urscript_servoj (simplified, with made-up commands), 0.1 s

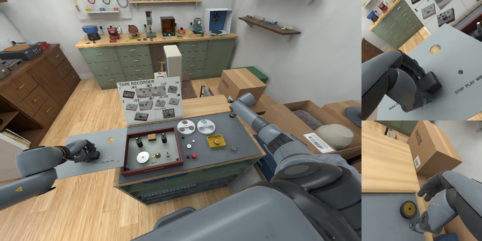R joints 21 51 -19 58 28 -49 50, 595 -625 58, 0 0 -100, 70 -71 0, 50, tips 17 13 124, 27 80 125, 6 81 125, -13 40 66. L joints 67 95 -106 127 23 -31 81, 506 294 154, -1 0 -100, -99 14 1, 29, tips 17 -24 123, 26 -69 125, 6 -69 124, -15 -69 121. Torso joints 771. Base. Head -19 49. Camera 125 -26 693, 62 -22 -75, -33 -94 0
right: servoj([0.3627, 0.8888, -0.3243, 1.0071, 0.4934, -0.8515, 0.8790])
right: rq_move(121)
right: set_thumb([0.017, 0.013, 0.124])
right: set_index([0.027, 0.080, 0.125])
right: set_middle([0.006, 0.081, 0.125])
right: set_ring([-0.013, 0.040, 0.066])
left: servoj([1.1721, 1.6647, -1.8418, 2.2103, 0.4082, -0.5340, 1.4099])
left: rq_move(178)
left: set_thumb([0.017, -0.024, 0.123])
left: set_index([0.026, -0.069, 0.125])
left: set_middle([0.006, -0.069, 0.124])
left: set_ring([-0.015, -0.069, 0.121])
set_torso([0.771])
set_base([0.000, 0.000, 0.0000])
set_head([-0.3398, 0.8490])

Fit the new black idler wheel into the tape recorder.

right: servoj([0.3838, 0.8659, -0.3397, 0.9679, 0.4795, -0.8325, 0.8832])
right: rq_move(120)
right: set_thumb([0.017, 0.014, 0.124])
right: set_index([0.026, 0.080, 0.125])
right: set_ring([-0.013, 0.040, 0.065])
left: servoj([1.1707, 1.6691, -1.8391, 2.2146, 0.3995, -0.5351, 1.4154])
left: rq_move(218)
left: set_thumb([0.024, -0.073, 0.097])
left: set_index([0.022, -0.037, 0.112])
left: set_middle([0.006, -0.051, 0.116])
left: set_ring([-0.016, -0.062, 0.119])
set_base([0.000, 0.000, 0.0003])
